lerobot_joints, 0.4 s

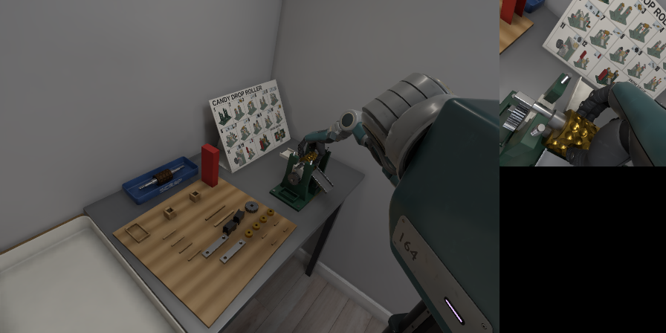R joints -44 8 88 97 62 -66 -29, -41 -622 144, 0 0 -100, 63 -78 0, 37, tips 14 20 124, 24 72 125, 6 72 126, -10 43 56, -22 42 51. Torso joints 846. Base. Camera 351 146 703, -18 -78 -60, -98 14 11
{"j1.pos": -44.0, "j2.pos": 7.8, "j3.pos": 87.6, "j4.pos": 97.1, "j5.pos": 62.4, "j6.pos": -65.8, "j7.pos": -29.4, "grip.pos": 38, "thumb_x.pos": 14.5, "thumb_y.pos": 20.2, "thumb_z.pos": 124.3, "index_x.pos": 23.6, "index_y.pos": 72.1, "index_z.pos": 125.2, "middle_x.pos": 6.1, "middle_y.pos": 72.2, "middle_z.pos": 125.5, "ring_x.pos": -9.8, "ring_y.pos": 42.7, "ring_z.pos": 56.1, "little_x.pos": -21.8, "little_y.pos": 42.0, "little_z.pos": 51.0, "t1.pos": 845.5, "forward.pos": 0.0, "left.pos": 0.0, "turn_left.pos": 0.0}

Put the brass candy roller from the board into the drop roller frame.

{"j1.pos": -44.0, "j2.pos": 8.1, "j3.pos": 87.6, "j4.pos": 96.7, "j5.pos": 62.5, "j6.pos": -65.8, "j7.pos": -29.4, "grip.pos": 39, "thumb_x.pos": 14.6, "thumb_y.pos": 18.8, "thumb_z.pos": 124.3, "index_x.pos": 23.7, "index_y.pos": 73.1, "index_z.pos": 125.1, "middle_x.pos": 6.2, "middle_y.pos": 73.2, "middle_z.pos": 125.4, "ring_x.pos": -9.9, "ring_y.pos": 42.6, "ring_z.pos": 56.0, "little_x.pos": -21.5, "little_y.pos": 42.0, "little_z.pos": 50.9, "t1.pos": 845.7, "forward.pos": 0.0, "left.pos": 0.0, "turn_left.pos": 0.0}
